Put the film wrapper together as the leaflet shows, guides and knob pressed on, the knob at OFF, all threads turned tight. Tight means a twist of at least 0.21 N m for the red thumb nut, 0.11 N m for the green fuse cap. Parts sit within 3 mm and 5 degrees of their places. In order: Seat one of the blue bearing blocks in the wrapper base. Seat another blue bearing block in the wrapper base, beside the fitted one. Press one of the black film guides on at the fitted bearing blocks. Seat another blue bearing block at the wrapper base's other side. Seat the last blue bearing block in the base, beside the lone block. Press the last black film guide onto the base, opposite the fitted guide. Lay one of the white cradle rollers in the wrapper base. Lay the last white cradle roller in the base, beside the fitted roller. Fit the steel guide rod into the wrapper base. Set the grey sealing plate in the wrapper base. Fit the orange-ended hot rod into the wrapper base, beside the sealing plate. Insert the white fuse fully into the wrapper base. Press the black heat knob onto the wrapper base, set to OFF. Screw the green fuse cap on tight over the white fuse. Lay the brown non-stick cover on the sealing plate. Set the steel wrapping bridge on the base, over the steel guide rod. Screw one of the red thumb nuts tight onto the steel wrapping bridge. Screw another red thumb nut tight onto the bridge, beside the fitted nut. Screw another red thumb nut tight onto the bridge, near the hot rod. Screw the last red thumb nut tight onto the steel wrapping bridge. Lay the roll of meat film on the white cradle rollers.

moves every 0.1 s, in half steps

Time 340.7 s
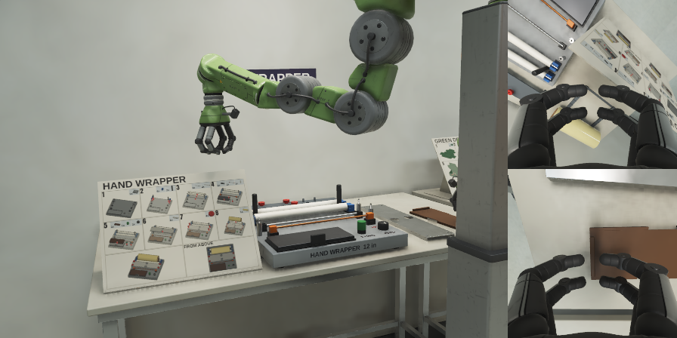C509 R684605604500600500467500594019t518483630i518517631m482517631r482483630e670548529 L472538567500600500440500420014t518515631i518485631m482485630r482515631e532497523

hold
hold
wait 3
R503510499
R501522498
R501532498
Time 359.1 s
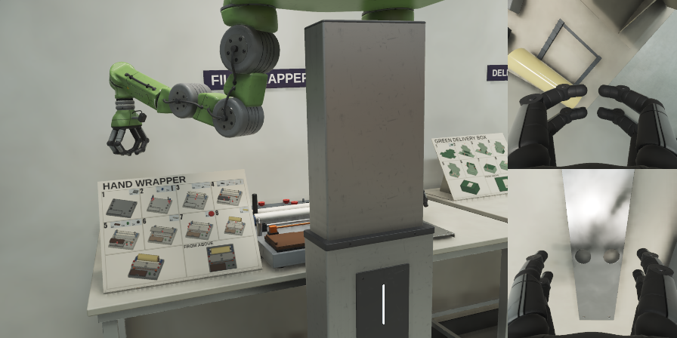C509 R637600629501600500404501473126t519426647i518574647m482574647r482426647e602544560 L399539590500600500440500420014t518515631i518485631m482485630r482515631e459497546

B507509500
hold
hold
hold
hold
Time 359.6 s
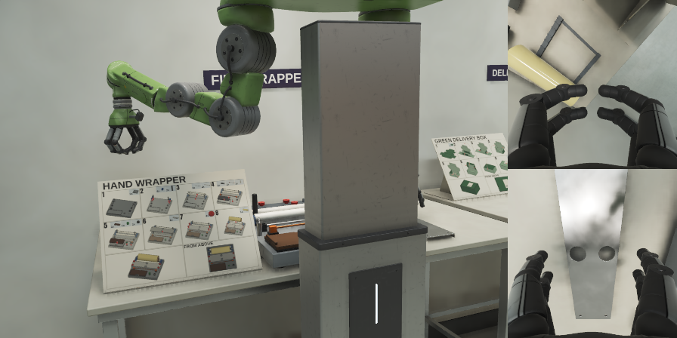C509 R634600630500600500404500473126t519426647i518574647m482574647r482426647e600544561 L397538591500600500440500420014t518515631i518485631m482485630r482515631e456497547

hold
hold
hold
hold
hold
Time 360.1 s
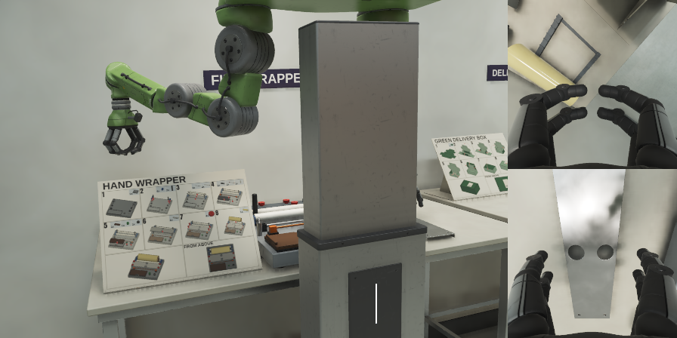C509 R633600630500600500404500473126t519426647i518574647m482574647r482426647e599544561 L396539591500600500440500420014t518515631i518485631m482485630r482515631e456497547

hold
Rt500501500i500499500m500499500
R503504497t500505500i500495500m500495500r500505500
R506508496500502500500i500495500
R507514498t500504500i500495500m500496500
